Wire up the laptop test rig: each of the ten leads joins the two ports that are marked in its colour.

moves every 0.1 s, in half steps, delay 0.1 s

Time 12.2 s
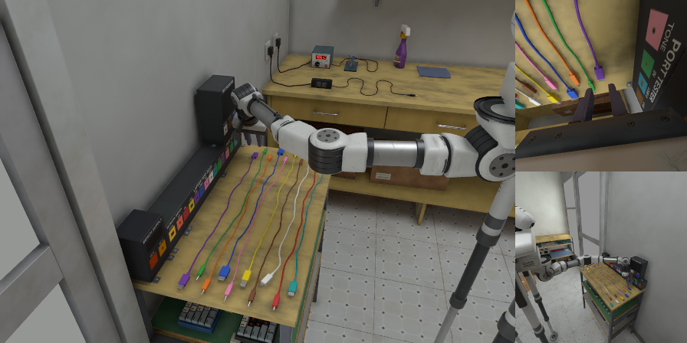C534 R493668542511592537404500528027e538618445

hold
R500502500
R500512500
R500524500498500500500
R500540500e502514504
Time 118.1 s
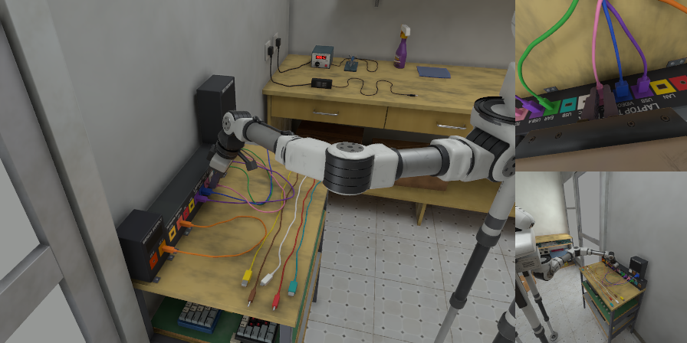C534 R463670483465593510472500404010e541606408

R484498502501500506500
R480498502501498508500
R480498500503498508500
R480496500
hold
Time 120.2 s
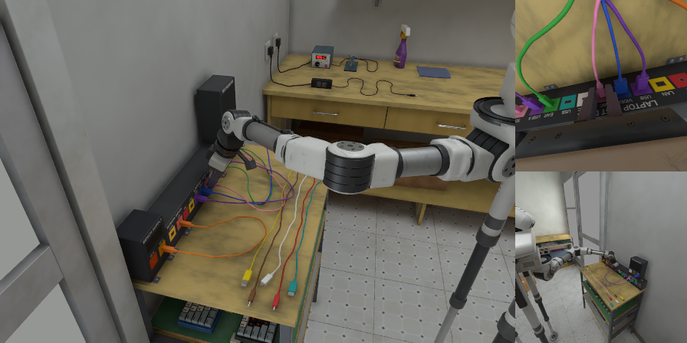C534 R462667483464593511472500404017e541603407

R526458442500470500500e520460458
R530472427500460498500e523460456
R528486421500454498500e525470454
R524494422500450500500e522478462
R524498428500450500500e519480470
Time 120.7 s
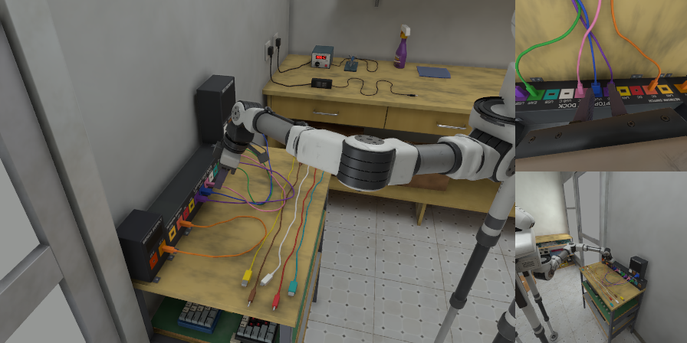C534 R469659466462592498505500400026e548594395

R523502432500450500500
R521502432498450500500
R521502434498450498500
R523500434500450498500e514486481
R523500434500450500500e514488481
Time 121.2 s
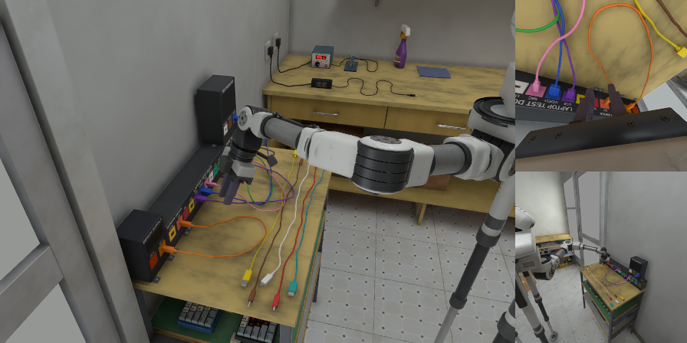C534 R475659448467592480550499413026e552591389

R523500434500450500500e516488480
R525502434500452500500e516492480
R526502428500452500500e516492478
R528502424500450498500e519496474
R531502417500450498500e523496468
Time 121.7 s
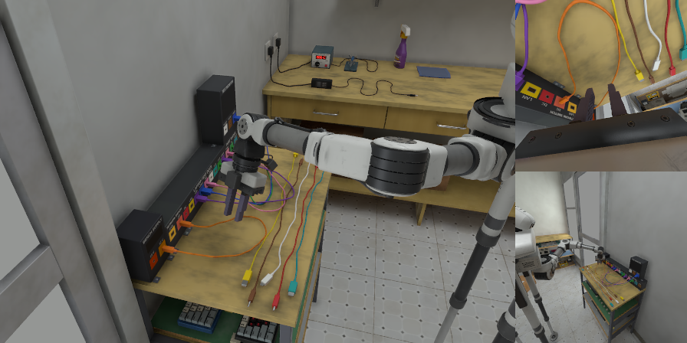C534 R481659431477592469580500440026e555589384

R534506407500452500500e530498461
R532514407500464500500e535500457
R527526418500482500500
R516534441
R505536472
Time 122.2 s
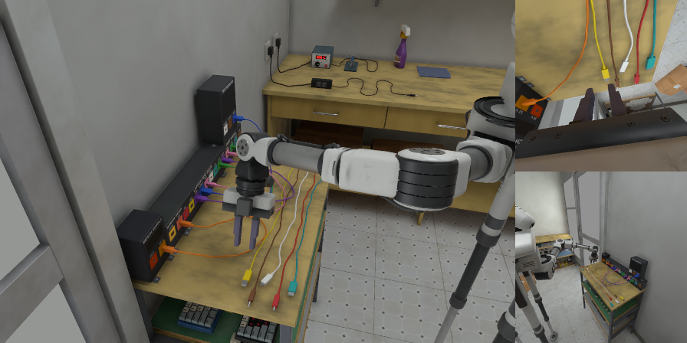C534 R490663407489592463596500472026e565590372

R499528494
R498514502
R498504500
hold
R500500500
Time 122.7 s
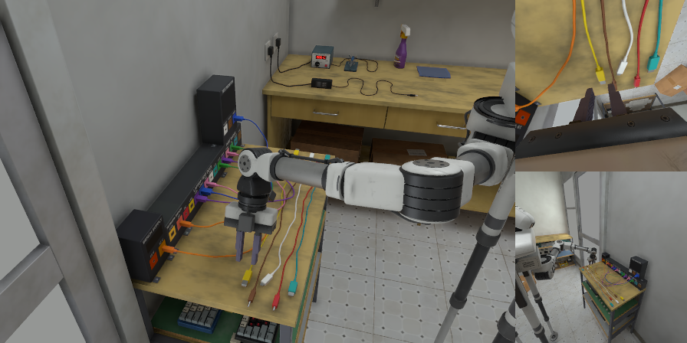C534 R490668405489592463596500472026e564592372

R500506500500500500497
R500518498
R500534496498498498500e494512503
R498546496e489520505
R498548498e492520503
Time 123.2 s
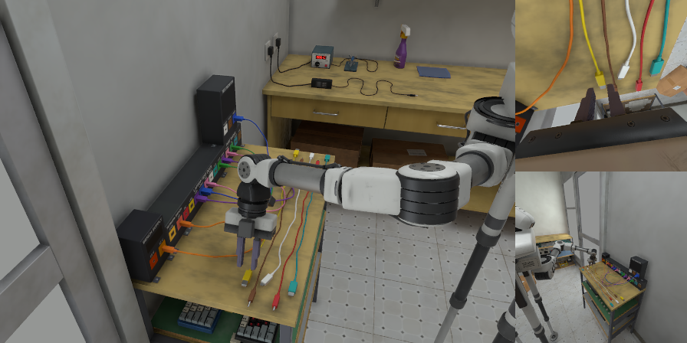C534 R490673404490592462596499473023e564594372

R500542500e494520501
R500528500
R500512500
hold
R500502500500500500477
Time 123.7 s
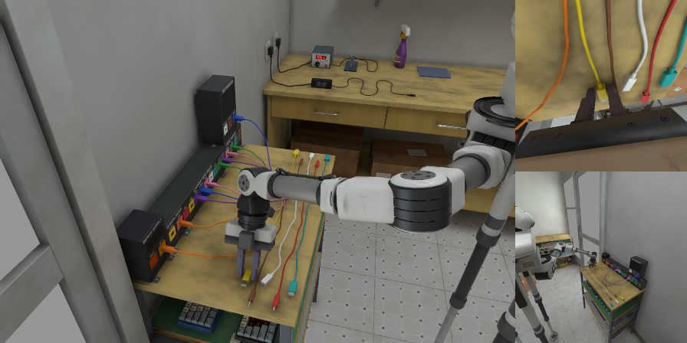C534 R490680404490592462596499473023e562598372

hold
hold
hold
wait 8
R502486500500502500500
R504468502500504500500
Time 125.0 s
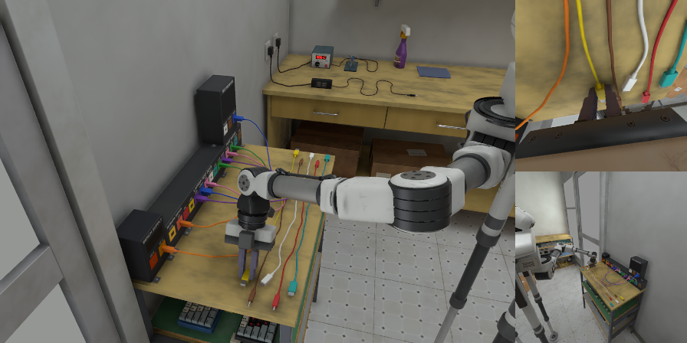C534 R490680404490592462596499473015e562598372

R501450506500516500500
R499444510500530500500
R493444513500542500500e521464490
R484448518500550500500e519464494
R474456521500552500500
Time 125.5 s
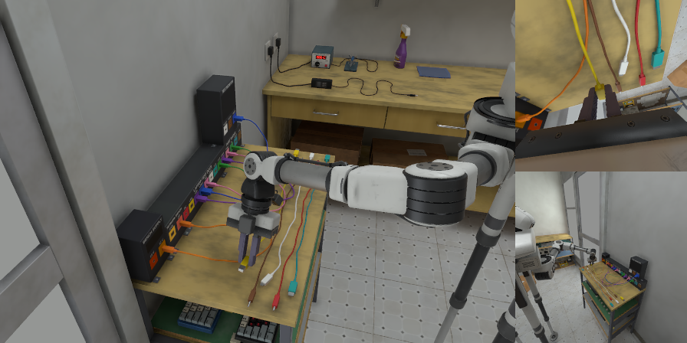C534 R489667407481592466586499450015e567590370

R467466523500552500500
R463476524500552500500
R461484526500552500500
R459490528500552502500e496508502
R457496528500552502500e494508503
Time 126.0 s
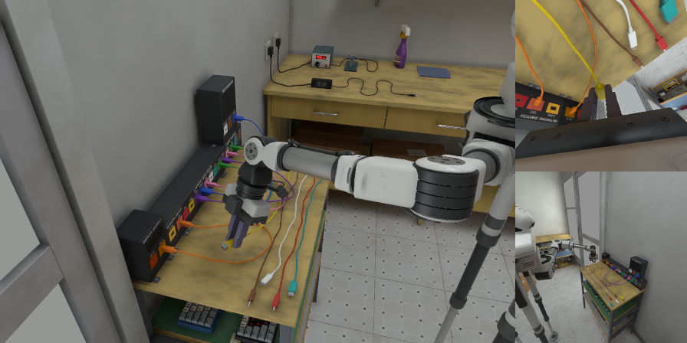C534 R480660413468592479553499415015e567590369

R457500526500552500500
R457502526500552500500
R457506528502552500500
R455508527502552500500
R453516529500552500500e478530516
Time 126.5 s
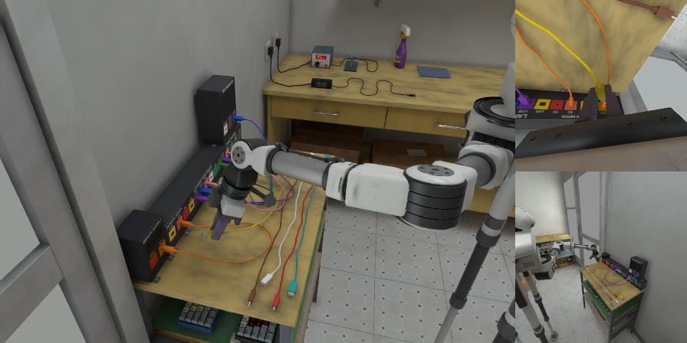C534 R468661421462592497508500400015e564597371

R451526529500550502500
R449538525500540502500
R450546519500526500500
R454534515500512500500
R463516510500504502500
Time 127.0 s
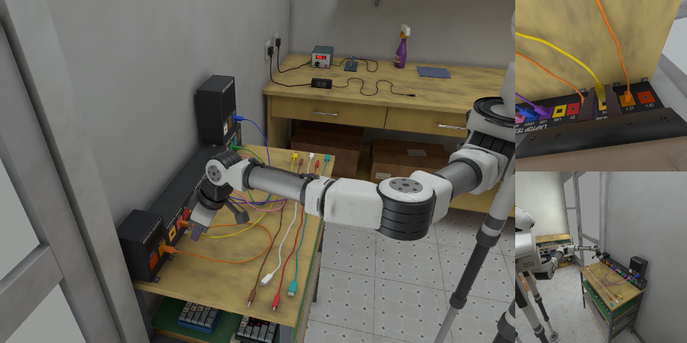C534 R455669427463592511473501404015e555608379

R479502506
hold
hold
hold
R498500500
R494498501
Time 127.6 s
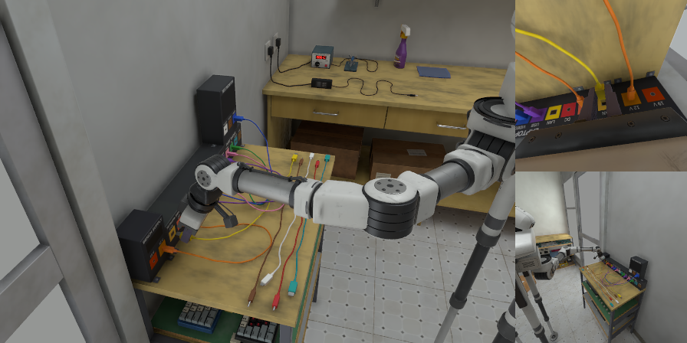C534 R451670428462592511472500404015e554609381

R492498503498500500500
R492500503
R492500503e495494510
R490500503
R490498503
